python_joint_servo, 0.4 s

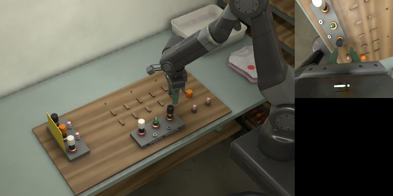R joints -38 33 103 0 44 146, 420 196 917, 0 0 -100, 95 -32 0, 39. Torso joints 465. Base. Camera -524 936 2091, 59 -39 -70, -55 -83 0
arm.servo_j([-0.657, 0.571, 1.805, -0.002, 0.764, 2.557])
arm.gripper.move(0.039)
torso.move(0.465)
base.move(0.000, 0.000, 0.000)

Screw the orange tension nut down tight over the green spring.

arm.servo_j([-0.532, 0.603, 1.811, 0.001, 0.726, 1.941])
